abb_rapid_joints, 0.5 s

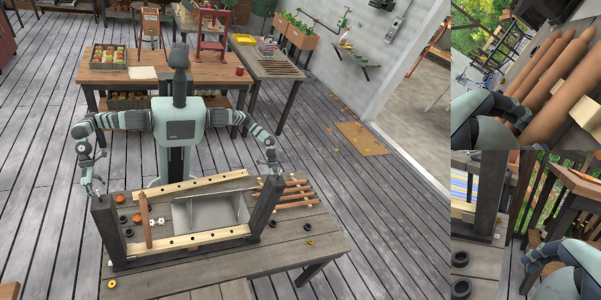R joints 123 135 77 137 68 4 -54, 300 -400 822, 21 44 -87, 91 -42 0, 65, tips 13 0 104, 20 78 105, 5 78 105, -8 34 55. L joints 127 135 49 98 38 -4 -130, 299 548 668, 24 1 -97, -97 1 -24, 20, tips 13 -24 104, 20 -56 105, 5 -56 105, -8 -34 51. Torso joints 610. Base. Camera 1093 -147 1814, -67 29 -68, 26 95 15
T_ROB_R: MoveAbsJ [123.0,135.3,76.6,137.0,68.0,3.7,-54.1], vmax, fine, tool0;
T_ROB_R: g_MoveTo 65.1;
T_ROB_R: Set_thumb [12.8,0.4,104.4];
T_ROB_R: Set_index [20.1,78.4,105.5];
T_ROB_R: Set_middle [4.8,77.9,105.3];
T_ROB_R: Set_ring [-8.2,33.8,55.0];
T_ROB_L: MoveAbsJ [126.6,135.2,48.9,97.6,38.0,-4.1,-130.1], vmax, fine, tool0;
T_ROB_L: g_MoveTo 19.8;
T_ROB_L: Set_thumb [13.1,-23.7,104.0];
T_ROB_L: Set_index [20.1,-56.1,105.3];
T_ROB_L: Set_middle [5.4,-56.1,105.2];
T_ROB_L: Set_ring [-8.0,-34.2,51.2];
Set_torso [609.7];
Set_base [0.0,0.0,0.0];

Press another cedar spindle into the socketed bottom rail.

T_ROB_R: MoveAbsJ [123.1,135.4,76.3,136.8,67.9,3.9,-54.4], vmax, fine, tool0;
T_ROB_R: g_MoveTo 65.6;
T_ROB_R: Set_thumb [12.9,0.7,104.4];
T_ROB_R: Set_index [20.0,78.7,105.4];
T_ROB_R: Set_middle [4.8,78.1,105.3];
T_ROB_R: Set_ring [-8.2,33.8,55.1];
T_ROB_L: MoveAbsJ [124.4,135.1,55.6,102.1,42.7,-2.9,-125.9], vmax, fine, tool0;
T_ROB_L: g_MoveTo 4.8;
T_ROB_L: Set_thumb [15.8,-49.2,94.0];
T_ROB_L: Set_index [18.4,-42.9,101.3];
T_ROB_L: Set_middle [4.9,-42.6,99.6];
T_ROB_L: Set_ring [-8.0,-34.2,48.9];
Set_torso [610.9];
Set_base [-0.2,0.2,0.0];
